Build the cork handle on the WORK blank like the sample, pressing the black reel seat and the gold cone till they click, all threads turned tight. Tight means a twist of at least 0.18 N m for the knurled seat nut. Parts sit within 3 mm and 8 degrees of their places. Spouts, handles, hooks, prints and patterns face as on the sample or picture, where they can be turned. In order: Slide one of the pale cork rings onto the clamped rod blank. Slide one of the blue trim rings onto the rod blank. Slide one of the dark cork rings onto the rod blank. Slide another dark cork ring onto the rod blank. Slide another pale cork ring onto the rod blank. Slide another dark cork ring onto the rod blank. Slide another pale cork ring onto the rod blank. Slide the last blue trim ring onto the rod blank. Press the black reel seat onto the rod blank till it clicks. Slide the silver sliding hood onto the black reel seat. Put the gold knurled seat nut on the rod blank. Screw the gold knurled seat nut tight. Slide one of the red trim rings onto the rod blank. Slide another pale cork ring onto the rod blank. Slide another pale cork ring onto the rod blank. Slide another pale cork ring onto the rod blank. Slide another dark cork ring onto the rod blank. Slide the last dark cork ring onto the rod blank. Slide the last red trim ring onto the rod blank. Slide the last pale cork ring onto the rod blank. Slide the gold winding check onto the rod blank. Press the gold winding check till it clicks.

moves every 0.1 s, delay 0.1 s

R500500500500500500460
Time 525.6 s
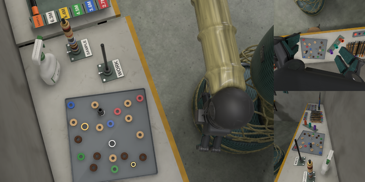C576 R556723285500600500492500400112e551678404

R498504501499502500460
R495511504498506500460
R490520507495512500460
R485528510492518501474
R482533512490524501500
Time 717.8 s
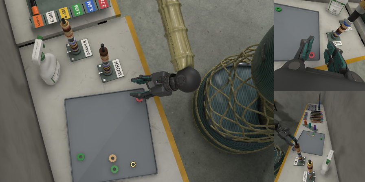C576 R513813331429570505508501600044e535759447

R500522495
R499511499
hold
hold
hold
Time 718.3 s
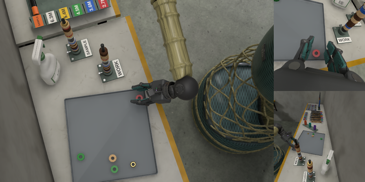C576 R513824329429570505508501600044e535765443

hold
R500506500500500500494
R500512500
R500515499
R500512499
R501508500
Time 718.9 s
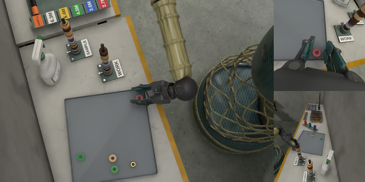C576 R513828328429570505508501600038e535767443

R501504500
R500502500
hold
hold
hold
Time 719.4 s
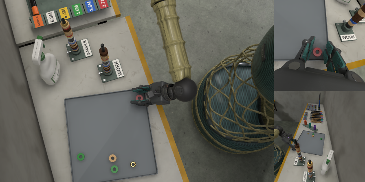C576 R513830328429570505508501600038e535769443

R500500500500500500462
hold
hold
hold
R500495500
R500488500
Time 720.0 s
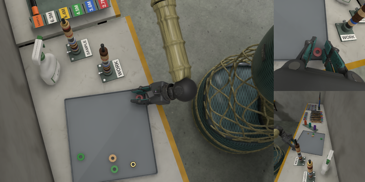C576 R513830329429570505508501600028e535769443

R499477501e500492503
R497465503e499483506
R494455505e499474508
R492451508e500470511
R489448509e502470513
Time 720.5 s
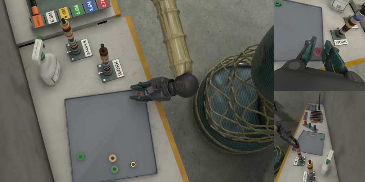C576 R512816330429571505508501600028e535761445

R488449511
R486449512
R485451513
R484450514
R483451515
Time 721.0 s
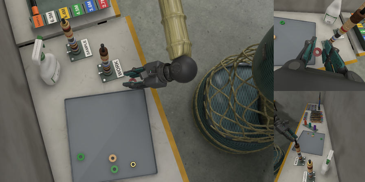C576 R505788336429571505508501600028e536744453

R482452516e509475517
R480453518e510478517
R479455519e510480516
R476456522e511480518
R474466523e511486518
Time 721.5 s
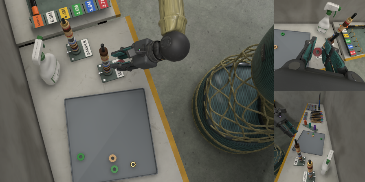C576 R494762345429571505508501600028e541731462

R472478525e510494517
R475490522
R482500516
R490504509
R496503504
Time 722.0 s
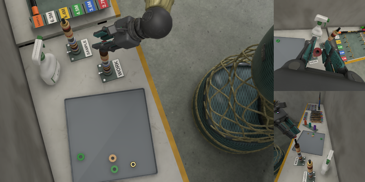C576 R481752357430571505508501600028e546728471

R499500501
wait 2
R500500499
hold
R500500499
hold
R500500499
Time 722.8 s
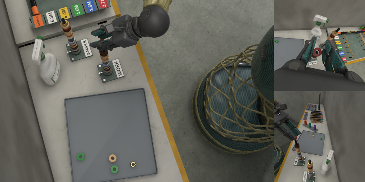C576 R480752357429571505508501600028e546728471

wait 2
R501503500
R501506500
R500508500
R500509499
R500513499
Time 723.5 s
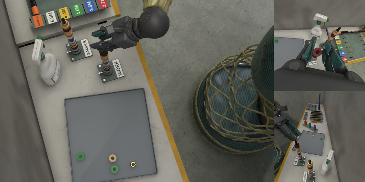C576 R480755357429570505508501600028e546729471

R501517499
R501519499
R501519499
R500517499
R500514499
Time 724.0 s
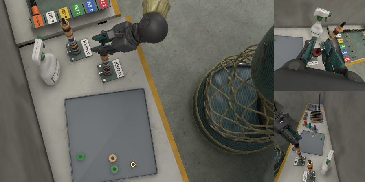C576 R480763357429570505508501600028e546733472

R500510499e499509500
R500508499
hold
hold
R500504499500500499516
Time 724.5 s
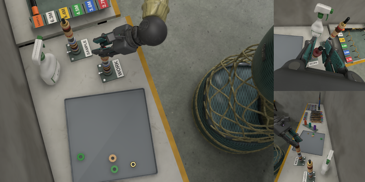C576 R480768357429570505508501600028e545736472

hold
R499501500500500500500
hold
hold
hold
